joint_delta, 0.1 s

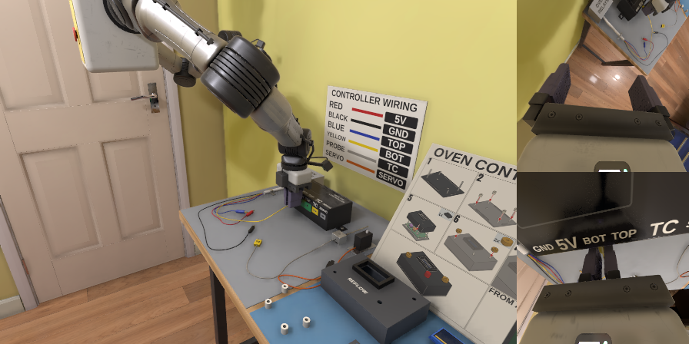R joints 25 69 -67 104 57 -59 40, 343 -421 49, 0 0 -100, -1 -100 0, 8. L joints 50 27 -58 121 -117 79 19, 424 -11 325, 11 -59 -80, -87 -45 21, 94. Torso joints 572. Base. Camera -116 -1053 460, 45 81 -38, 87 -49 -1

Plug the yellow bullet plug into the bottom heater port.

R506495506494495506499492 L502499501497501500498500 B500500500
